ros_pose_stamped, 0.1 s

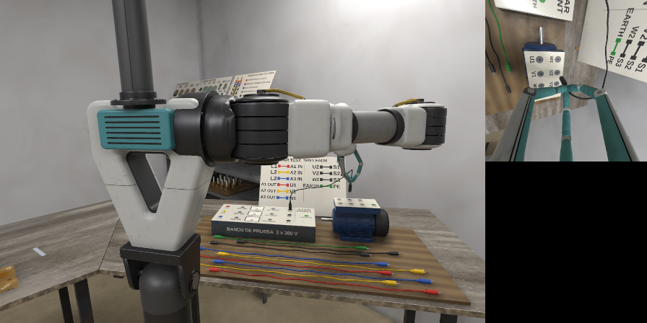R 712 -427 1139, 41 -21 -89, 81 -35 46, 0, tips 0 -3 200, 3 4 201, -5 3 200. Base. Camera -462 -307 1461, 94 26 -21, 26 -97 -3
pose: {position: {x: 0.7121, y: -0.4268, z: 1.1387}, orientation: {x: 0.814, y: 0.530, z: 0.120, w: 0.206}}
gripper: {position: 0.0000}
thumb: {thumb_x: 0.0000, thumb_y: -0.0025, thumb_z: 0.1996}
index: {index_x: 0.0032, index_y: 0.0037, index_z: 0.2006}
middle: {middle_x: -0.0047, middle_y: 0.0034, middle_z: 0.2004}
base: {forward: 0.0000, left: 0.0000, turn_left: 0.000}

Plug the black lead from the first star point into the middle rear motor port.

pose: {position: {x: 0.7108, y: -0.4258, z: 1.1369}, orientation: {x: 0.814, y: 0.530, z: 0.120, w: 0.206}}
gripper: {position: 0.0613}
thumb: {thumb_x: 0.0000, thumb_y: 0.0286, thumb_z: 0.1837}
index: {index_x: -0.0351, index_y: -0.0200, index_z: 0.1762}
middle: {middle_x: 0.0352, middle_y: -0.0209, middle_z: 0.1754}
base: {forward: 0.0000, left: 0.0001, turn_left: 0.000}
